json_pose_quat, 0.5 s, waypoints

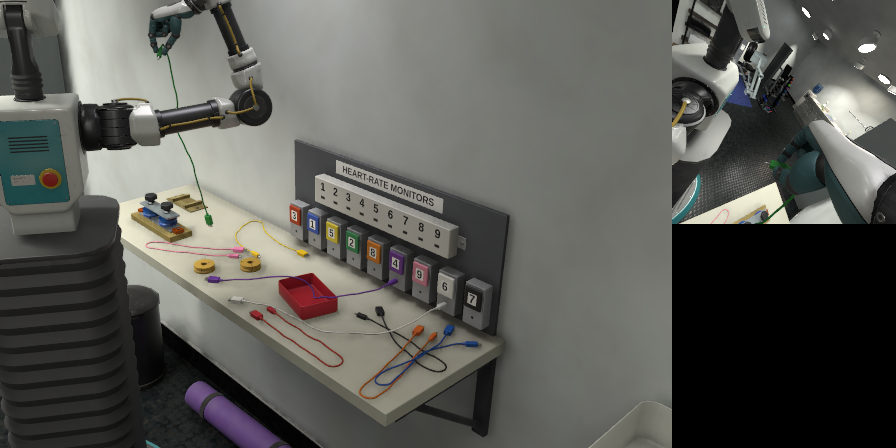R 209 -298 1479, 8 26 -96, 19 94 27, 0, tips 16 36 124, 16 56 125, 6 45 63, -10 43 56, -22 42 51. Base. Camera -1737 -343 1829, 89 -19 -41, -21 -98 1
{"arm": {"position": [0.209, -0.298, 1.479], "rotation": [0.028, 0.102, 0.985, 0.135], "gripper": 0.000, "thumb": [0.016, 0.036, 0.124], "index": [0.016, 0.056, 0.125], "middle": [0.006, 0.045, 0.063], "ring": [-0.010, 0.043, 0.056], "little": [-0.022, 0.042, 0.051]}, "base": [0.000, 0.000, 0.000]}

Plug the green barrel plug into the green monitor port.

{"arm": {"thumb": [0.019, 0.067, 0.109], "index": [0.022, 0.028, 0.110], "little": [-0.021, 0.042, 0.051]}}
